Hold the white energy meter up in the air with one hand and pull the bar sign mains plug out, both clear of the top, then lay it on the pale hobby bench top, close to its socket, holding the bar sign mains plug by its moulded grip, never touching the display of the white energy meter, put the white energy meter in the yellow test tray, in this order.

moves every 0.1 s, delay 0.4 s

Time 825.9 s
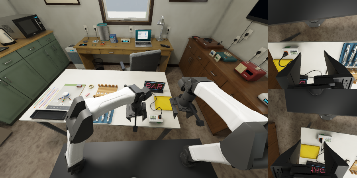C548 R575630306499600500400499497075 L506643308500600501400500499075

hold
L502501503502503498500
L506503507504509496500
L513505512508517491500
L520506517512525487500
L525508521515532483500
L529507525517536481500
L533505528519538479500
L535505529520540478500
L535508529521540477500
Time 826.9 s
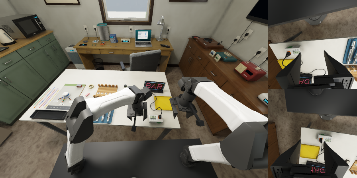C548 R575630306499600500400499497075 L508645310506600505401505511075

L534512529521540478500
L533517527520540479500
L534521527519540479500
L534524527519540479500
L532527525519540479500
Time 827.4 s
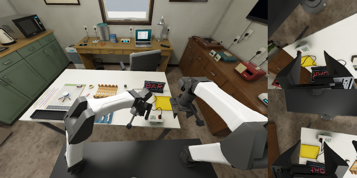C548 R575630306499600500400499497075 L515651317527595514415517550075

L531531520519541480500
L529532515519541481500
L530530512519541480500
L530527511519540479500
L527524509518537480500
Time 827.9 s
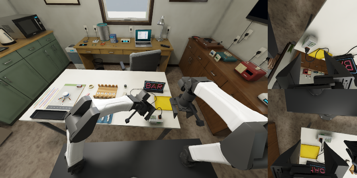C548 R575630306499600500400499497075 L525658324553584514447519582075

L522521506516532483500
L517516502512525486500
hold
hold
L503506500503506496500
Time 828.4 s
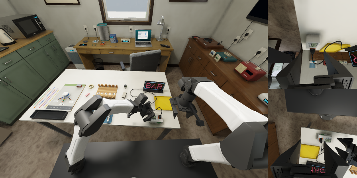C548 R575630306499600500400499497075 L533668328571570502488509599075

hold
hold
L501512500
L507516502499501499500
L513524503498500500500
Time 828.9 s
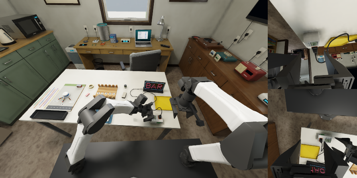C548 R575630306499600500400499497075 L537669328577563496505501600075

L519531502497499501500
L524533502498498501500
L526533502499497501500
L527531500500497501500
L528530500
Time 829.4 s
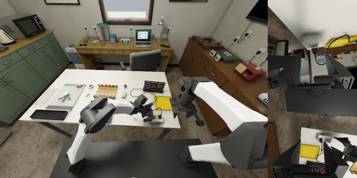C548 R575630306499600500400499497075 L538673329577563495506501600075

L526526501
L523522502
L518516503
hold
hold
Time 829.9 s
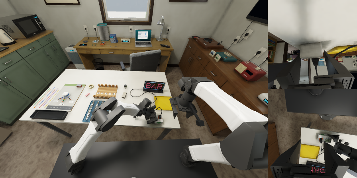C548 R575630306499600500400499497075 L546684328576565494505503600075

hold
L504507501
L503508498499499502500
L503508496498499503500
hold
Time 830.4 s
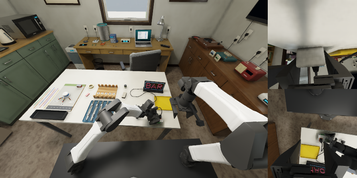C548 R575630306499600500400499497075 L550687328576565495504503600075

hold
hold
L498511495
L498511495498500504460
L498511495498500504460
L498510496498499503460
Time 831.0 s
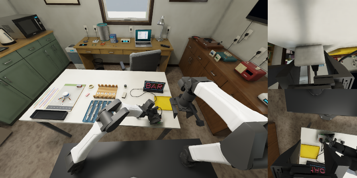C548 R575630306499600500400499497075 L551686328576564496504502600075

L498510497498499503490
R498499500500499500475 L499506497499499502490
R491491500503494502500 L503484501501499499490
R482482501505487505500 L506458504504500495500
R472475502509478508500 L502435503504501490500
R465469505512471510500 L496415499504503484500
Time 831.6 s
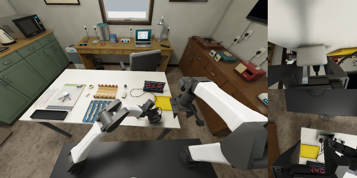C548 R575630306499600500400499497075 L551686328576565495504503600060

R462468506514466512500 L489400496504505477500
R462471506515464512500 L485396492504507470500
R463475508516462513500 L478403490504508465500
R463476509517461513500 L473415486503509463500
R463477512518461513500 L469423480503511463500
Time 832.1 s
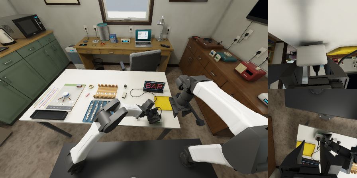C548 R570626307495600505402496483050 L548682327576565495503504600060

R462476514519460513500 L468425476504513462500
R462477513519460513500 L468423474505513464500
R461478511518460513500 L470422476507512466500
R459480510517459513500 L475426481509511470500
R456482510516459513500 L482436485510509476500
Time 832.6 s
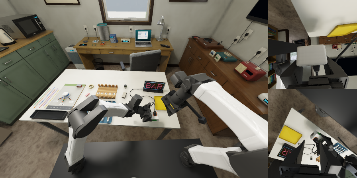C548 R557619309478596515418490444050 L535658322590543492507504600060

R450487512515460512500 L489450490509508482500
R446494513513463511500
R450505512509473507500
R459512511505485503500
R473511509
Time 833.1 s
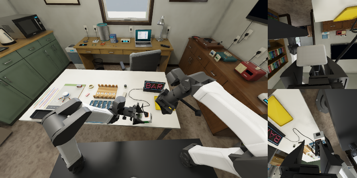C548 R545614311459590516451493413050 L522644314597516484515504599060

R484507507
hold
hold
hold
hold
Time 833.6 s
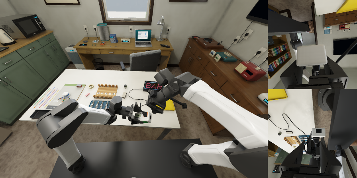C548 R530614313449586509481499402050 L520639312598511481519501598060

hold
R497505496501501500500
R494505491503500501500
R488508486505499502500
R484510485506498504500
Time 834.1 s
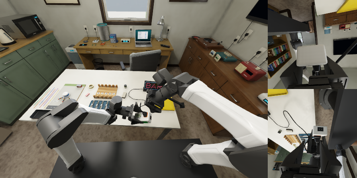C548 R528614314448585511481500402050 L520639312598510481519501598060

R479514491506498504500
R477521498
R476528505503501501500
R476531509502502500500
R479528510501502500500
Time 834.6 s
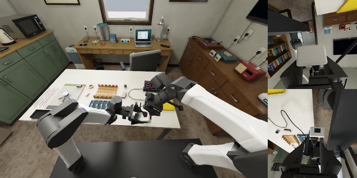C548 R526617310448585510483501401050 L520639312598510481519501598060

R483524510
hold
R493512505
hold
hold
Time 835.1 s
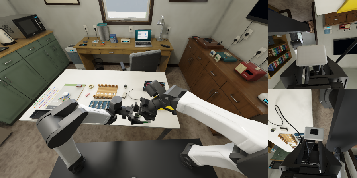C548 R519625309447584511485503401050 L520639312598511481519502598060

hold
hold
hold
R499508500499501498460
R499508500499501498460
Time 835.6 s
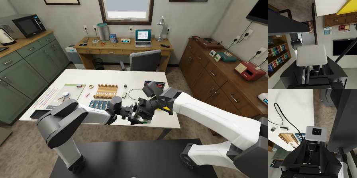C548 R517627310445583512484504401050 L520640312598511481519502598060

R500508500499500498463
hold
R495501500500499501500 L501486501505501496500
R483480502503497509500 L497511498497498504500
R470460502507494517500 L492535494489495512500
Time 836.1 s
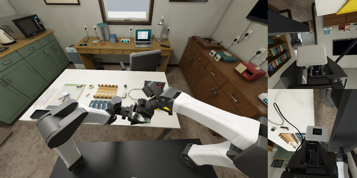C548 R516627311445583513484504401031 L520640312598511481519502598060

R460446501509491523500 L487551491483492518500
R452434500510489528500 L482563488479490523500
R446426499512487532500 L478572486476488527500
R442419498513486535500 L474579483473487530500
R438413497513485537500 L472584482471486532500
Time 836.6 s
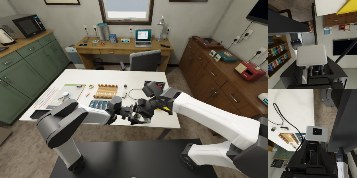C548 R516627311445583513484504401031 L520640312597512481519502598060

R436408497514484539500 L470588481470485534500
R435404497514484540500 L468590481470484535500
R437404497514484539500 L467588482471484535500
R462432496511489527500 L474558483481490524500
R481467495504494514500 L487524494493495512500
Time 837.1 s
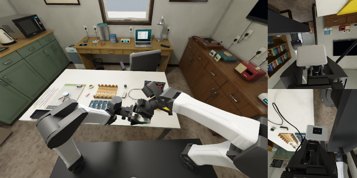C548 R515627310444582512485504401031 L520642311597514481519504598060

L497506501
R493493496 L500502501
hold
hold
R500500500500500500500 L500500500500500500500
